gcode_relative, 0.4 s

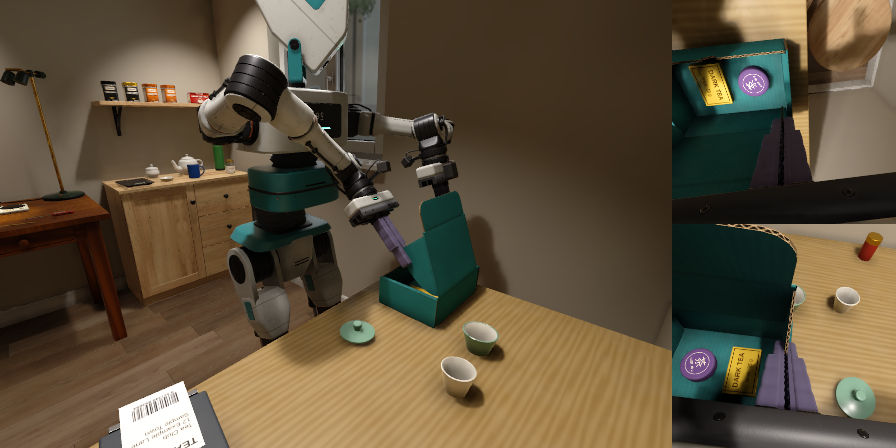R 502 -69 128, 71 -2 -70, -3 -100 -1, 2. L 510 123 159, 35 0 -94, -3 100 -1, 2. Base. Camera 835 -636 426, -66 68 -32, 72 70 0

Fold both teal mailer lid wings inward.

T1 G91 G1 X-12.4 Y0.6 Z-26.1 A0.3 B-15.7 C0.0 S0.0
T2 G91 G1 X-21.4 Y0.3 Z-24.7 A-0.1 B-15.8 C0.0 S0.5
